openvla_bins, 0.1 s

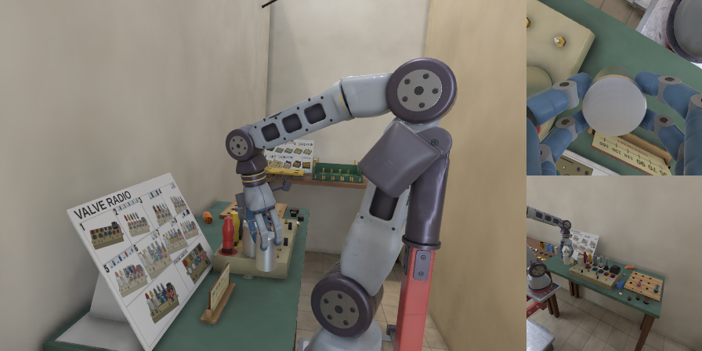R 8 160 852, 19 95 26, 35 18 -92, 35, tips 18 -26 146, 18 25 146, -18 26 146, -18 -26 146. Base. Camera 426, 4 -98 -18

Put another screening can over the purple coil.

127 109 134 128 140 130 41 128 128 128 128 128 128 128 128 128 128 128 128 128 128 128
